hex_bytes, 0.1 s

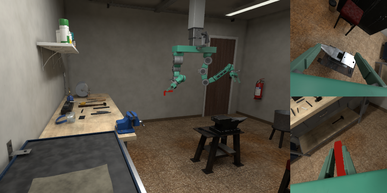R 269 341 2102, -74 67 6, 8 0 100, 21. L 1234 231 2279, 22 78 -58, -83 -17 -53, 104. Base. Camera 1372, 0 19 98, 100 -1 0

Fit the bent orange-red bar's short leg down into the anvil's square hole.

800800800800800800FFF8008008008008008000007F59A8835
